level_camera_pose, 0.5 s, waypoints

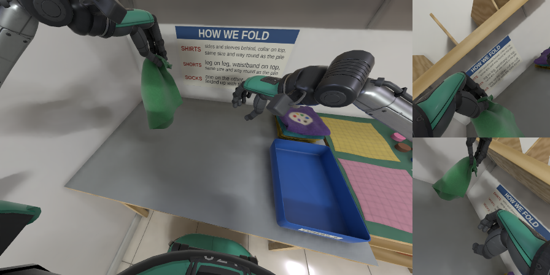R 103 254 328, -17 95 27, -52 -32 79, 36, tips 15 21 125, 21 72 126, 4 72 125, -13 73 121, -28 75 109. L -126 138 413, 21 91 37, -43 42 -80, 4, tips 16 -31 125, 21 -51 126, 3 -49 127, -13 -47 122, -27 -49 109. Base. Head 9 43. Camera 534, -1 75 66, 100 2 0
R526564332483595527448468579036t500500500i500500500m500500500r500500500l500500500 L468534353521591537457542420004t500500500i500500500m500500500r500500500l500500500 B500500500 E500500

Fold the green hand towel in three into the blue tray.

R526564332484595526448469580035 L468534354521591537457543420000t503465484i497520490m502511494r500501500l499500500 E499500
